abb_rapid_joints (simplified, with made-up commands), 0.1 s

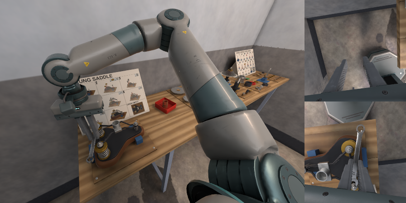R joints 123 22 -108 115 -63 74 108, 479 -45 136, -1 0 -100, 39 92 0, 13. L joints 109 50 -86 108 108 -103 53, 543 279 183, 0 0 -100, -14 -99 0, 44. Torso joints 574. Base. Head -38 35. Camera 125 -53 487, 64 -51 -57, -62 -79 0
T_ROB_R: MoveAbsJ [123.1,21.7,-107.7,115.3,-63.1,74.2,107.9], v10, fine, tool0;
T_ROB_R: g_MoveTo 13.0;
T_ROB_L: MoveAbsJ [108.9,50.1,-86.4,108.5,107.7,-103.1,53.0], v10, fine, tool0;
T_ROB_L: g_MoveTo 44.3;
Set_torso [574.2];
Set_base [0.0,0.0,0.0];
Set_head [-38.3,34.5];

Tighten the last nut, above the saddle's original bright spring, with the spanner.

T_ROB_R: MoveAbsJ [122.8,21.8,-108.0,114.6,-63.4,74.3,107.0], v30, fine, tool0;
T_ROB_R: g_MoveTo 0.0;
T_ROB_L: MoveAbsJ [108.9,50.1,-86.4,108.5,107.6,-103.0,53.0], v10, fine, tool0;
Set_base [-0.1,-0.1,0.0];
Set_head [-38.2,34.5];
